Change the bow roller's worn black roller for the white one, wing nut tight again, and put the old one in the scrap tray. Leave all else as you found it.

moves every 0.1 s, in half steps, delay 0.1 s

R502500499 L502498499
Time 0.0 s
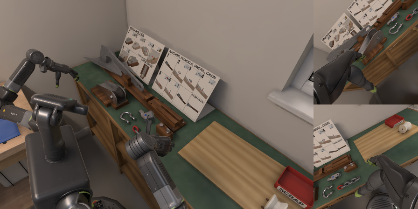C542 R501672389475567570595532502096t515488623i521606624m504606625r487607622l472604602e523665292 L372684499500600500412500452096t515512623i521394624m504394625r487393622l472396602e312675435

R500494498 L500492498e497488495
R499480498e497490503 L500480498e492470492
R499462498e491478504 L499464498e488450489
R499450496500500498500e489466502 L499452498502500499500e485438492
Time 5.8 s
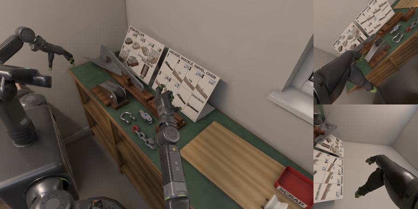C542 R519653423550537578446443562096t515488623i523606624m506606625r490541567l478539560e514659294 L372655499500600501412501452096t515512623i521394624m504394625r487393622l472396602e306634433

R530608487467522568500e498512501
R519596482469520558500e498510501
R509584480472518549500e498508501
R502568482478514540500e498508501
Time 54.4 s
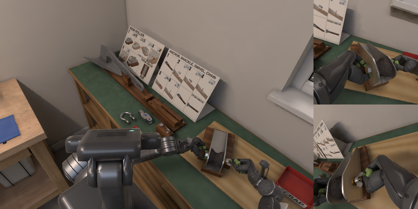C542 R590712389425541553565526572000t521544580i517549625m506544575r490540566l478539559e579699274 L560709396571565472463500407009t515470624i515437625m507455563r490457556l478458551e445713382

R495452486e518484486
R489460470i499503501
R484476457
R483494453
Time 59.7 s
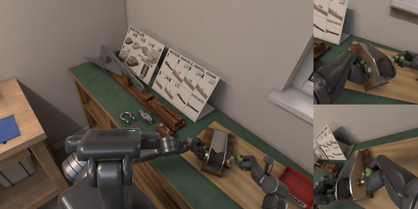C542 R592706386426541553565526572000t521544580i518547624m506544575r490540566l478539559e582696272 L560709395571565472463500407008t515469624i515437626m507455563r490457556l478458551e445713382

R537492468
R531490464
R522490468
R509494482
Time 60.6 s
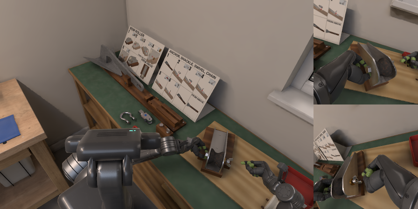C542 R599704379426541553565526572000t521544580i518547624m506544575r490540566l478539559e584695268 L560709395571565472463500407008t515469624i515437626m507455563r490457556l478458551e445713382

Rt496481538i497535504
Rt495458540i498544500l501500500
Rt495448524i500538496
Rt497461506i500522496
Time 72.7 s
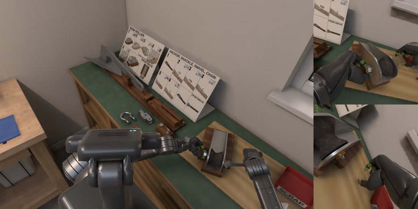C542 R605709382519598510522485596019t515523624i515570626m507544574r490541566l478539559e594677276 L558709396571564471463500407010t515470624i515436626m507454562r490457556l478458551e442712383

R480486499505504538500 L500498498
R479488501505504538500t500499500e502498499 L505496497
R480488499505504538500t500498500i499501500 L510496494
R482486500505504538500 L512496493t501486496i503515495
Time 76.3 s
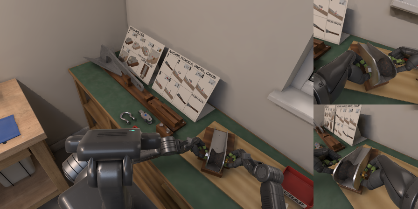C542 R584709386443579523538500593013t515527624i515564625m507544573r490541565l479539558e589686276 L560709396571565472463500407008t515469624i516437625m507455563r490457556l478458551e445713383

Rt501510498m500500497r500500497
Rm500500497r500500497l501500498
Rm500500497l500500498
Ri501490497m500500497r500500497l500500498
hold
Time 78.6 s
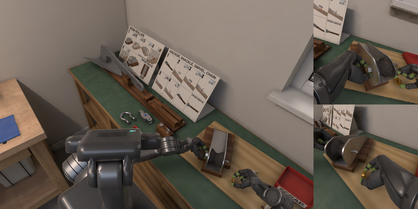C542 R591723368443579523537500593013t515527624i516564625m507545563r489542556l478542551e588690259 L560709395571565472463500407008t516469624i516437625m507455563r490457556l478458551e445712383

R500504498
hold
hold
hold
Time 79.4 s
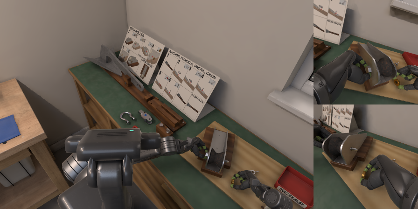C542 R591724368443579523538500593015t516526624i515565625m507545563r489542556l478542551e588691259 L560709395571565472463500407008t516469624i516437625m507455563r490457556l478458551e445712383

Rt500498500i501502500
Rt500497500i500503500
Rt500492500i500509500m500499504r500499502l501498502
Ri500509500m500498507r500498506l500499503
Ri500507500m500498507l501498506
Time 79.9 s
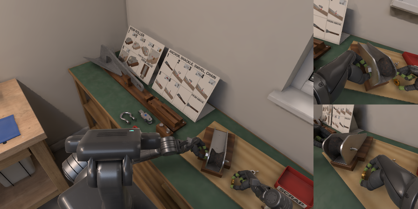C542 R591724368443579523538500593023t515520624i515571625m507544565r490542557l478541552e588691259 L560709395571565472463500407008t516469624i516437625m507455563r490457556l478458551e445712383

Rm499500506l500499504
Rm499500505r500500502
Rr500500502l500500502
R498486500m500500502
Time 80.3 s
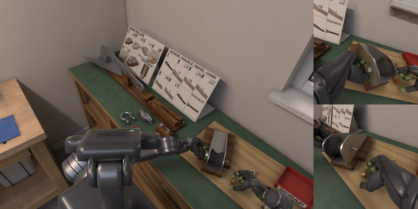C542 R591724368443579523538500593028t515517624i516576625m506543573r490540563l478540557e588691259 L560709395571565472463500407008t516469624i516437625m507455563r490457556l478458551e445712383

R498464500r500500502
R498444500r500500502l501500501
R494434499
R488436499500502492500t500497500i500504500l501500501
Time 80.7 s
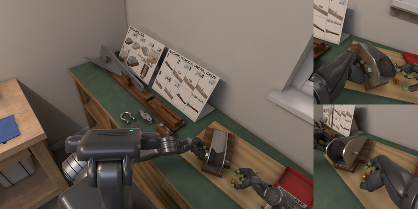C542 R591719368443579523538500593028t515517624i516576625m506543574r490540565l478540558e589689259 L560709395571565472463500407008t516469624i516437625m507455563r490457556l478458551e445712383

R484440500503506478500l500499501
R478448499506508468500t500495500i500506500
R473450500509508465500
R471452501509508465500t500495500i500504500
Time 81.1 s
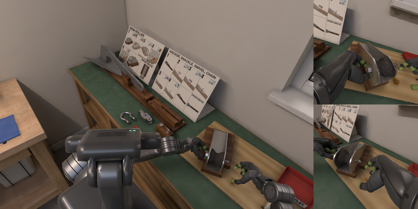C542 R588706368458586528541491591035t515513624i516581625m506543574r490540566l478539560e592684256 L560709395571565472463500407008t516469624i516437625m507455563r490457556l478458551e445712383

R468454503507510465500t500496500i500503500
R468456505507510465500t500496500i500504500
R467462508507510463500t500496500i500504500
R466470512507508463500t500496500i500504500
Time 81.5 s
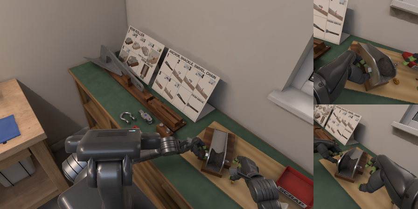C542 R582697370483592534543476587042t515508624i515586625m506543574r490540566l478539560e592684258 L560709395571565472463500407008t516469624i516437625m507455563r490457556l478458551e445712383

R465478516509508465500 Lt506470488
R463486524509510465500t500498500
R462496530507510465500
R458504535507510463500
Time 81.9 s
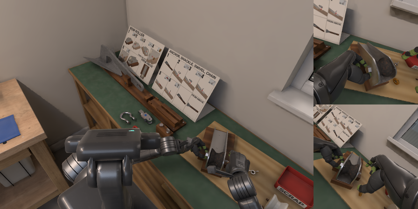C542 R576693374509591539540461583047t515505624i515589625m506543574r490540566l478539560e589688268 L560709395571565472463500407008t516469624i516437625m507455563r490457556l478458551e445712383

R460512538507510463500e469528558
R462516536509510465500e468526554
R472518532508508467500
R481522528506506475500
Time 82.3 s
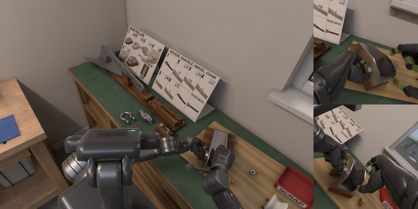C542 R570695381531585542535449578047t515504624i515589625m506543574r490540566l478539560e584692276 L560709395571565472463500407008t516469624i516437625m507455563r490457556l478458551e445712383

R492528525503504486500
R503534521
R511538515
R516538512500500500500
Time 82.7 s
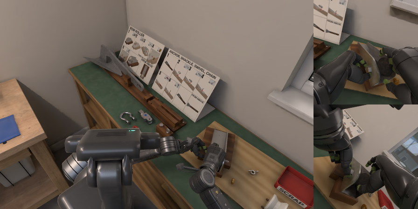C542 R569702388542580543531443576047t515504624i515589625m506543574r490540566l478539560e579697281 L560709395571565471463500407008t517469624i516437625m507455563r490457556l478458551e445712383

R516536512
R512526509
R505514503
hold
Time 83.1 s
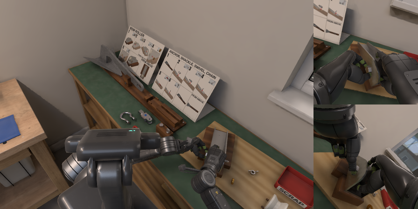C542 R571709390542580543531443576047t515504624i515589625m506543574r490540566l478539560e578698280 L560709395571565471463500407008t517469624i516437625m507455563r490457556l478458551e445712383

hold
Rt500505500i500494500
hold
Rt500505500i500494500
Rt500504500i500495500
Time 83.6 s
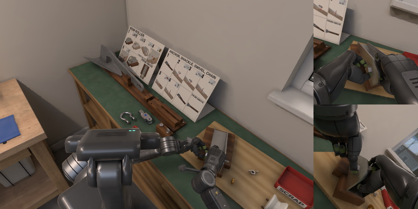C542 R571709390542580543531443576042t515507624i516584625m506543574r490540566l478539560e578698280 L560709395571565471463500407008t517469624i516437625m507455563r490457556l478458551e445712383

Rt500504500i500495500
Rt500504500i500495500
Rt500504500i500495500
Rt500504500i500495500
Rt500504500
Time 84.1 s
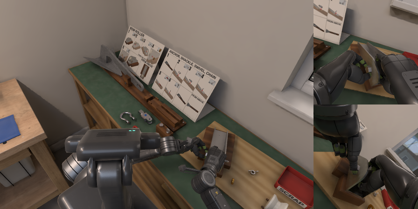C542 R571709390542580543531443576030t515514624i515576625m506543574r490540566l478539560e578698280 L560709395571565471463500407008t517469624i516437625m507455563r490457556l478458551e445712383

Rt500499500i499500500
Rt500507499i500493499m500500499r500500499l501500499
Rt501515498i501485497m500500497r500500497l501500497
Rt501521497i502480496
Rm500500497r500500497l501500497
R500498498t501521496i502479495m500500497r500500497l501501497
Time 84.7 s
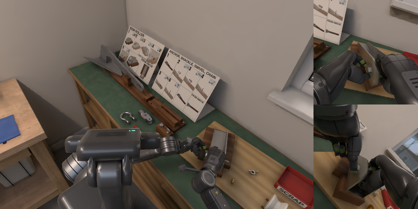C542 R571709390542580543531443576028t515516624i515575625m506543571r490540563l479539557e578698280 L560709395571565471463500407008t517469624i516437625m507455563r490457556l478458551e445712383

Rm500500497
Rm500500497r500500497l500500498
Rm500500497r500501497l500500498 Lt504471488
hold
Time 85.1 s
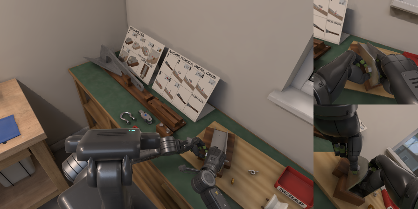C542 R571709390542580543531443576028t515516624i514575625m506543567r490540559l479539554e578698280 L560709395571565471463500407008t517469624i516437625m507455563r490457556l478458551e445712383

Rm500500497r500501498l500501498
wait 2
Rm500501498r500501499l500501499
hold
R503498497
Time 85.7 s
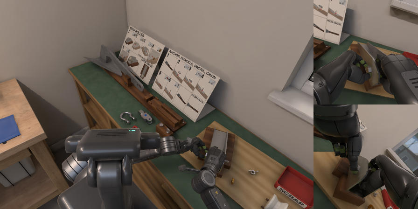C542 R571709390542580543531443576028t515516624i514575625m506544563r490542557l478541551e578698280 L560709395571565471463500407008t516469624i516437625m507455563r490457556l478458551e445712383

Rt501520496i504479496m500501500r500501499l500501500
hold
R503498497
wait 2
L491496502
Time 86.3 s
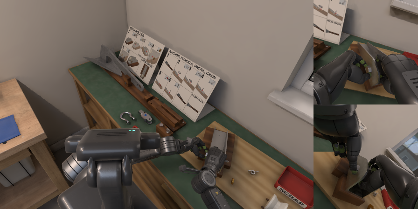C542 R571709390542580543531443576029t515516624i516575626m506545563r490543556l478542551e578698280 L560709395571565472463500407008t516469624i516437625m507455563r490457556l478458551e445712383

L478496507
L462496513
L448496518t503478492i502521493m500499499
L441498521t502486496i501513496
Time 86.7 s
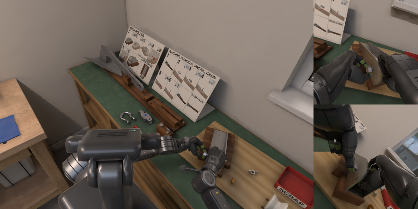C542 R571709390542580543531443576029t516516624i517575626m506545563r490543556l478542551e578698280 L555709397571564471463500407008t517469624i516437626m507455563r490457556l478458551e438711384

L443496521i501513496
L450498519
L457500516t501487496
L466498512t501484495i502515495e456480510
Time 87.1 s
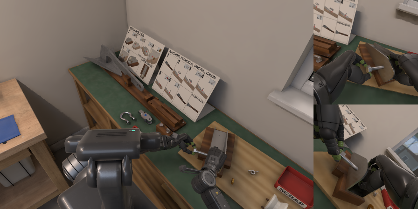C542 R571709390542580543531443576029t516516624i517575626m506545563r490543556l478542551e578698280 L545709401571564471463500407010t517470624i515436626m507454562r490457556l478458551e429709386

L473498510t501485496i502514496
L485498504
L494498501m500501501
hold
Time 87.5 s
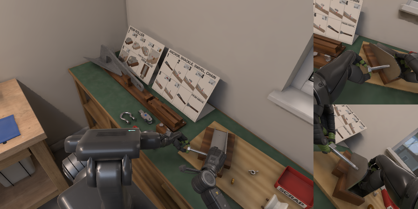C542 R571709390542580543531443576029t516516624i517574626m506545563r490543556l478542551e578698280 L540709404571564471463500407009t516469624i515436626m507454562r490457556l478458551e422706387

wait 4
L502498499
hold
Lt501486496
hold
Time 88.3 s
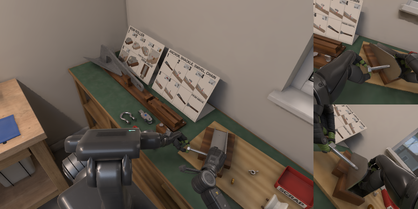C542 R571709390542580543531443576029t516516624i517574626m506545563r490543556l478542551e578698280 L540709404571564471463500407009t516469624i515435626m507455563r490457556l478458551e422706387

hold
L499498498
hold
hold
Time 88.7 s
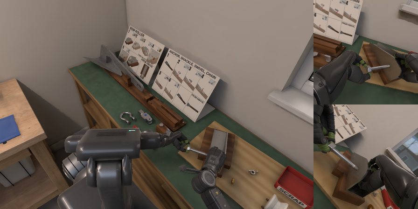C542 R571709390542580543531443576029t516516624i517574626m506545563r490543556l478542551e578698280 L540709404571564471463500407009t515469624i515435626m507455563r490457556l478458551e422706387

hold
R501496496
R499492496
R499488496
R499486496
R499488496
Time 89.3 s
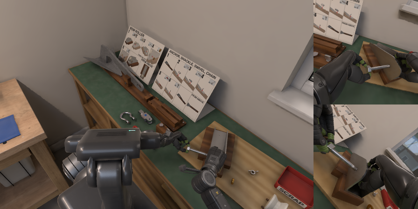C542 R571708390542580543531443576029t516516624i517574626m506545563r490543556l478542551e578698280 L540709404571564471463500407009t515469624i515435626m507455563r490457556l478458551e422706387

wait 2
Rt502521496i501480495
hold
R501494496
R498476491e512488503
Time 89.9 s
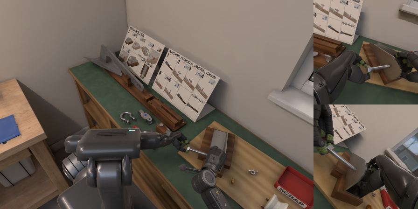C542 R571707390542580543531443576029t516516624i516574626m506545563r490543556l478542551e578698280 L540709404571564471463500407009t515469624i515435626m507455563r490457556l478458551e422706387

R496454485
R495434480
R493424478 Lt500487496i502515495
R492408473e520468517
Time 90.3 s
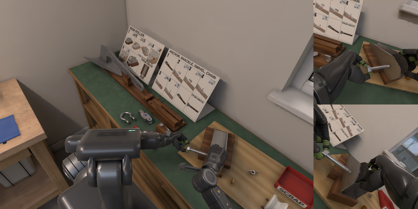C542 R570698387542580543531443576029t516516624i515574625m506545563r490543556l478542551e581694281 L539709404571564471463500407009t515469624i515435626m507455563r490457556l478458551e422706387

R495402470e524462518
R528424470498504500500e527464500
R565460471498510501500e527472476
R593490473498514501500t500521496e527480457 L500498498
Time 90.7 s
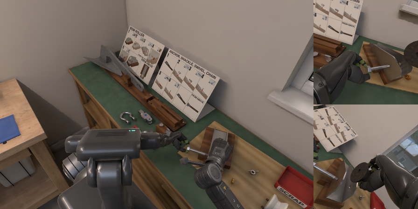C542 R573682381543580541532443576029t516516624i515574625m506545563r490543556l478542551e586687281 L539709404571564471463500407009t515470624i515436626m507455563r490457556l478458551e422706387

R602508478498516501500e524488452 L500498498
R608516479498516501500e520490451
R606516479500516502500e518490453
R607516477500516502500e515488456 Lt502485496
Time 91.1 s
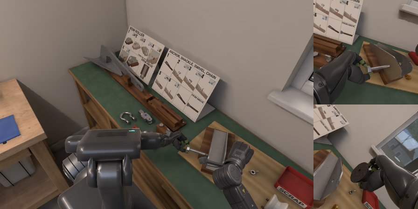C542 R594683377546581535541445573029t516516624i515574625m506545563r490543556l478542551e591685272 L540709404571564471463500407009t514470624i515436626m507455563r490457556l478458551e422706387

R606516479498514501500e513488464
R606516479498514500500e511488470
R606516479498516500500e510488476
R606516479498516501500
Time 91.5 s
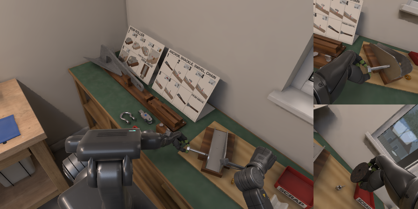C542 R616688372549582529549447569029t516516624i515574625m506545563r490543556l478542551e593682265 L539709404571564471463500407009t515470624i515436626m507455563r490457556l478458551e422706387

R604514480498514501500
R604516478498514501500
R604516478498516500500
R604514478500516500500
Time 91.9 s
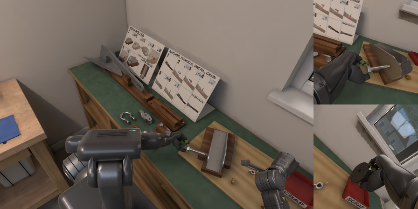C542 R635691368550584523556449565029t516516624i515574625m506545563r490543556l478542551e594681264 L540709404571564471463500407009t515470624i515436626m507455563r490457556l478458551e422706387

R601512481500516500500e507484512
R595512482498514501500
R580510484498512501500
R546506489
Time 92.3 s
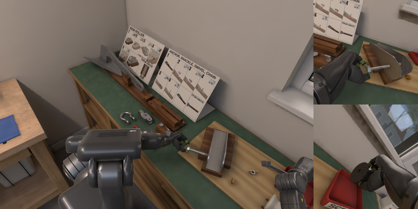C542 R659695364551585515564451559029t516516624i515574625m506545563r490543556l478542551e595677267 L540709404571564471463500407009t515470624i515436626m507455563r490457556l478458551e422706387

R514498495t499521496
hold
R496494499500500498500
R498496500
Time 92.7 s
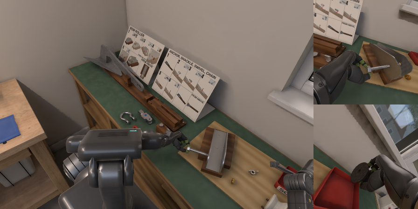C542 R663696363551585514565451557029t514516624i515574625m506545563r490543556l478542551e595677267 L540709404571564471463500407009t515470624i515436626m507455563r490457556l478458551e422706387

hold
R498510500
R498532500500498500500t502521496
R498554500500496500500
